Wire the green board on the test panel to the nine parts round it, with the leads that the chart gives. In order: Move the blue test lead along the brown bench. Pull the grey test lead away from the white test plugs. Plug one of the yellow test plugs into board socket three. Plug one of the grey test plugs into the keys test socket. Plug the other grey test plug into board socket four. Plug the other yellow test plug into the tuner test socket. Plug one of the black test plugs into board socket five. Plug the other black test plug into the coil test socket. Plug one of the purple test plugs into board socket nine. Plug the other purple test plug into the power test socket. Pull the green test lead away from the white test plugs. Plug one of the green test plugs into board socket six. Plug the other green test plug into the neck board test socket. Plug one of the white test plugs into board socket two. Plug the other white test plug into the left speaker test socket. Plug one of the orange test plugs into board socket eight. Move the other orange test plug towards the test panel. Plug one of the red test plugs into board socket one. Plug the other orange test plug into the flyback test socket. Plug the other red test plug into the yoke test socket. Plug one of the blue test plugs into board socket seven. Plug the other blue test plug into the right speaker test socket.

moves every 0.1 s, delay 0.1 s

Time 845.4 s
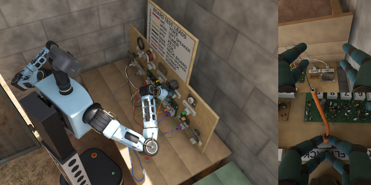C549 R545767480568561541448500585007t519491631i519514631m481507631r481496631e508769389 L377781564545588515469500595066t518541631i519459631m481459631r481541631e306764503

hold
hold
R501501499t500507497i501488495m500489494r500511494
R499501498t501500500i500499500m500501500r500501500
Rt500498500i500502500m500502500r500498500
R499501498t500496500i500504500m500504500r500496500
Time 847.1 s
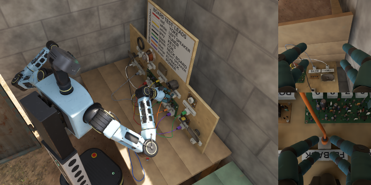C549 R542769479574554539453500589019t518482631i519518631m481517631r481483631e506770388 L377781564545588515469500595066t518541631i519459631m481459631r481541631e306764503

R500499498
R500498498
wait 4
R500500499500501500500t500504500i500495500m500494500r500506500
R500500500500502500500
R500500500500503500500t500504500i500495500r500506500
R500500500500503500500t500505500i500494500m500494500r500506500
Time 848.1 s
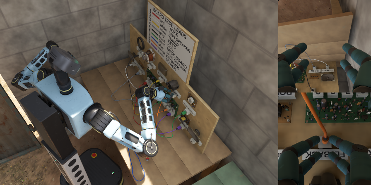C549 R543768479575554539454500589014t518485631i519515631m481514631r481486631e506770389 L377781564545588515469500595066t518541631i519459631m481459631r481541631e306764503

Ri500500499m500494500r500506500
Rt500499500m500494500r500506500
Rt500501499i500497499m500499499r500502499
Rt500511495i500480492m500485492r500515492
Rt500522489i500466481m500471480r500529480
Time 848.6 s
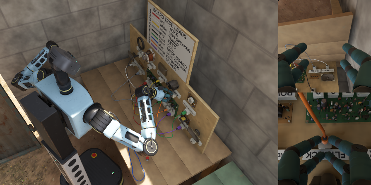C549 R543768479576554537456500590011t518487631i519514631m481507632r481493632e506771390 L377781564545588515469500595066t518541631i519459631m481459631r481541631e306764503

Rt500528483i500459471m500463470r500536470
R500499498500499500500i500461471m500465471r500535471
R500498497500498500500
R501497497500497500500
R502497498500497500500
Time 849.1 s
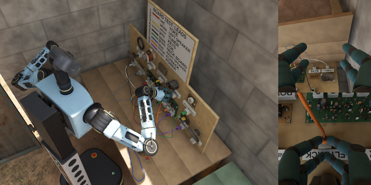C549 R543768479575554537456500590006t518489630i519511631m481505630r481495630e506771390 L377781564545588515469500595066t518541631i519459631m481459631r481541631e306764503

R505498499500497500500
R507498501
R509499502500500500500
R511500504
R512501503
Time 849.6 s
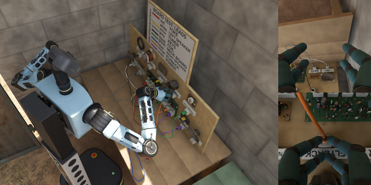C549 R543768479574555540453500588006t518490630i519511631m481505630r481495630e507770389 L376781564545588515469500595066t518541631i519459631m481459631r481541631e306764503

R512501503
R511501503t500525485
R507500503
R504501501
R501501499
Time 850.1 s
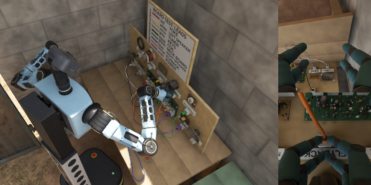C549 R545767480573555539453500588006t519490629i519511631m481505630r481495630e507770390 L376781563545588515469500595066t518541631i519459631m481459631r481541631e306764503

R499501498
R497501497
hold
hold
hold
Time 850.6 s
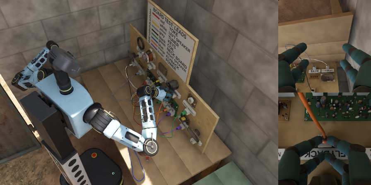C549 R544768480574555539453500588006t519490630i519511631m481505630r481495630e507770389 L377782564545588515469500595066t518541631i519459631m481459631r481541631e307764503

hold
L500500498
L503502497499500499500
L508506495497500499500e504507502
L515512492495500497500e509513503
L524518488493501496500e515519506
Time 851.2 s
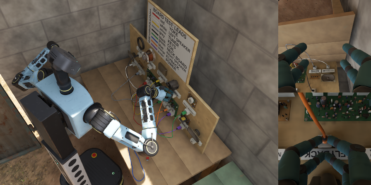C549 R544768480574555539453500588006t518490630i519511631m481505630r481495630e507770389 L378783563545588513469502595066t518541631i519459631m481459631r481541631e307765503

L534522483491502495500e520525508
L546524478489504495500e527529512
L557524471488506495500e534532515
L568522465488509494500e541533519
L577518457489512495500e547532522
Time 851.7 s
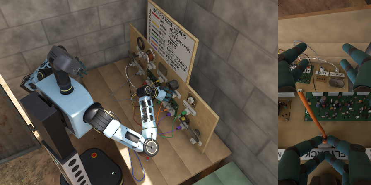C549 R544768480574555539453500588006t518490630i519511631m481505630r481495630e507770389 L394792556551586499473516595066t518541631i519459631m481459631r481541631e315774506

L584511450490516496500e554530525
L587504442493519497500e560525528
L586498435496521498500e564519529
L580493430500522500500
L572490428504523501500
